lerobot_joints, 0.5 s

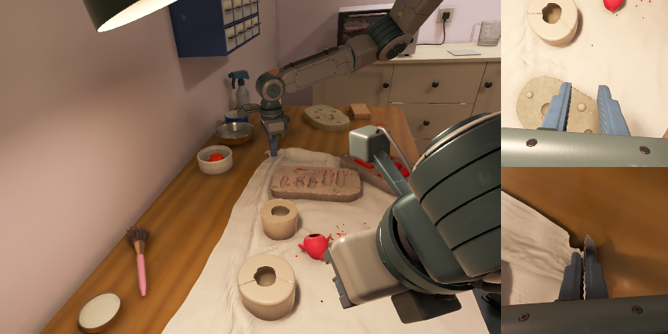R joints 6 35 68 36 -78 2, 464 -563 21, 0 0 -100, -26 -97 0, 2. L joints 40 -10 57 21 -99 -93, 687 37 195, -9 -46 -88, -98 21 -1, 27. Torso joints 904. Camera 869 190 481, -34 -79 -51, -90 44 -8
{"right_j1.pos": 5.8, "right_j2.pos": 35.0, "right_j3.pos": 68.5, "right_j4.pos": 35.7, "right_j5.pos": -78.1, "right_j6.pos": 2.4, "right_grip.pos": 2, "left_j1.pos": 40.0, "left_j2.pos": -9.8, "left_j3.pos": 56.8, "left_j4.pos": 20.6, "left_j5.pos": -98.8, "left_j6.pos": -92.8, "left_grip.pos": 24, "t1.pos": 903.8}

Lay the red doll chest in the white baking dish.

{"right_j1.pos": 5.7, "right_j2.pos": 35.9, "right_j3.pos": 67.4, "right_j4.pos": 36.8, "right_j5.pos": -77.5, "right_j6.pos": 1.5, "right_grip.pos": 39, "left_j1.pos": 40.0, "left_j2.pos": -9.8, "left_j3.pos": 56.8, "left_j4.pos": 20.6, "left_j5.pos": -98.8, "left_j6.pos": -92.8, "left_grip.pos": 24, "t1.pos": 903.8}
